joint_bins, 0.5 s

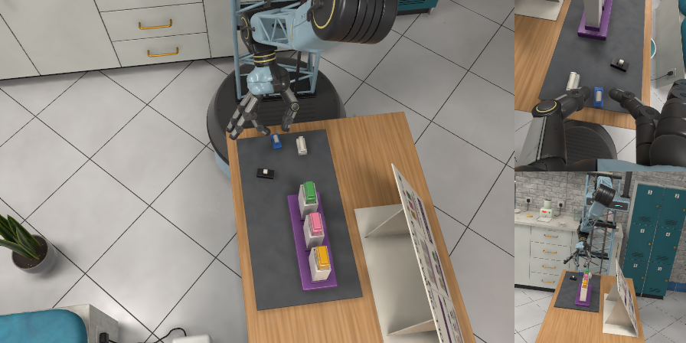R joints -5 88 -17 138 -16 -88 99, 442 -71 89, 64 9 -76, 15 -99 0, 30, tips 0 -28 176, 30 122 159, 0 25 178, -30 124 157. Torso joints 781. Camera 1148 -178 1229, -45 3 -89, 9 100 -1

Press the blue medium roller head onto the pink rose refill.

129 131 128 127 128 126 128 51 128 128 128 128 128 128 128 128 128 128 128 128 128
